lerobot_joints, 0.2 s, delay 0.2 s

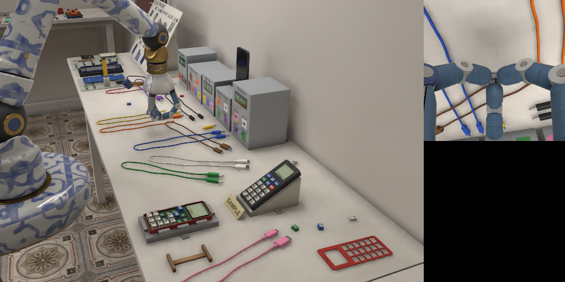R joints -36 28 -11 103 6 50 -23, 468 215 48, 1 0 -100, 70 71 1, 8, tips 0 -12 132, 10 6 132, -11 6 132. Torso joints 457. Base. Camera 188 -949 567, 32 83 -45, 93 -36 0
{"j1.pos": -36.3, "j2.pos": 27.8, "j3.pos": -10.8, "j4.pos": 102.7, "j5.pos": 6.5, "j6.pos": 49.6, "j7.pos": -23.0, "grip.pos": 6, "thumb_x.pos": 0.0, "thumb_y.pos": -12.1, "thumb_z.pos": 132.4, "index_x.pos": 10.3, "index_y.pos": 5.8, "index_z.pos": 132.3, "middle_x.pos": -10.7, "middle_y.pos": 6.4, "middle_z.pos": 132.3, "t1.pos": 457.2, "forward.pos": 0.0, "left.pos": 0.0, "turn_left.pos": 0.0}

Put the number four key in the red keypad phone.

{"j1.pos": -25.8, "j2.pos": 18.5, "j3.pos": -11.9, "j4.pos": 117.1, "j5.pos": 5.1, "j6.pos": 45.1, "j7.pos": -38.5, "grip.pos": 0, "thumb_x.pos": 0.0, "thumb_y.pos": -0.1, "thumb_z.pos": 123.3, "index_x.pos": -5.7, "index_y.pos": -3.2, "index_z.pos": 119.2, "middle_x.pos": 5.3, "middle_y.pos": -3.6, "middle_z.pos": 118.3, "t1.pos": 457.2, "forward.pos": 0.0, "left.pos": 0.0, "turn_left.pos": 0.0}
